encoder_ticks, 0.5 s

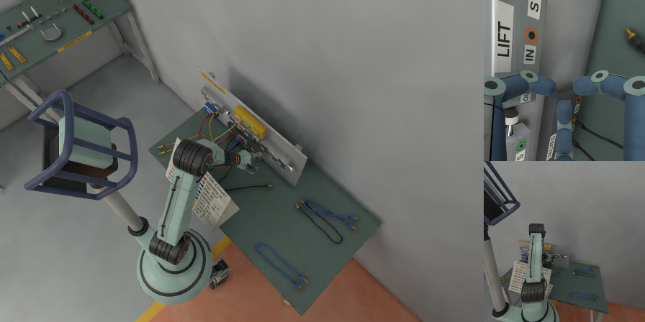R joints -21 32 123 -119 38 -20, 540 78 951, 69 -28 -66, -58 32 -75, 23, tips 0 -19 132, 17 10 132, -17 10 133. Torso joints 304. Base. Camera 66 -338 2278, 28 32 -90, 72 -69 -2
1807,2407,3449,696,2475,1815,23,0,-19,132,17,10,132,-17,10,133,304,0,0,2048

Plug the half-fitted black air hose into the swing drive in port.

1868,2553,3385,743,2437,1839,23,0,-19,133,17,10,133,-17,10,133,304,0,0,2048
